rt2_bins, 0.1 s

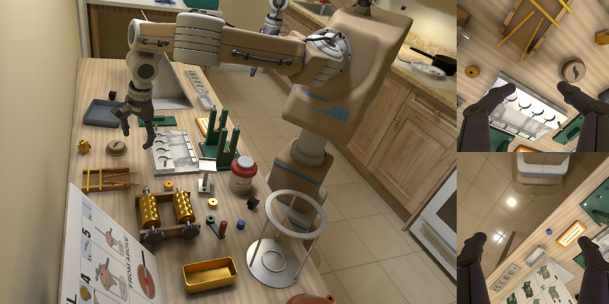R 280 -39 245, 0 0 -100, 0 100 0, 126, tips 0 -74 146, 0 74 147. L 402 466 109, 7 -1 -100, 100 -1 7, 59, tips 0 43 146, 0 -32 147. Base. Camera -140 1016 671, 33 -73 -59, -83 -52 18

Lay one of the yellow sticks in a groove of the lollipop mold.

0 128 128 128 128 128 128 0 128 128 128 128 128 128 132 145 127 128 127 156 176 128 124 128 128 132 128 128 128 128
